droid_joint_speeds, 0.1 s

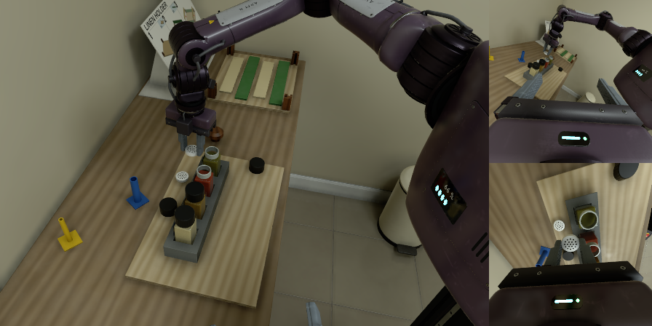R joints 104 73 -125 86 -68 5 42, 447 -485 149, 1 0 -100, -87 49 -1, 34. L joints 25 52 -20 113 -67 41 -113, 396 68 370, -18 -97 -16, -89 9 44, 110. Torso joints 823. Camera 473 238 805, -16 -70 -70, -99 16 7

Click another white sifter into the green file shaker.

[0.16, 0.53, 0.03, 0.39, -0.19, -0.27, -0.80, 0.78, 0.02, -0.01, -0.02, -0.03, -0.01, 0.01, -0.01, 0.00, 0.000]
